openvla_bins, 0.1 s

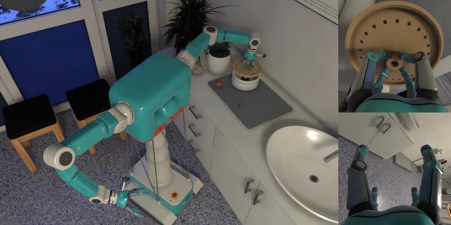R -127 427 1414, 94 25 25, 4 63 -77, 126, tips 0 -73 123, 72 0 123, 0 72 123, -72 0 123. L 541 -320 2051, -1 67 74, 46 66 -60, 27, tips 0 20 122, 20 0 122, 0 -20 122, -20 0 123. Base. Camera 1442, -3 -69 -73

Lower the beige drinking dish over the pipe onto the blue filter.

128 128 128 128 128 128 255 128 128 128 128 128 128 128 128 128 128 128 128 128 129 129 128 128 128 25 128 128 128 128 128 128 128 128 128 128 128 128 128 128 128
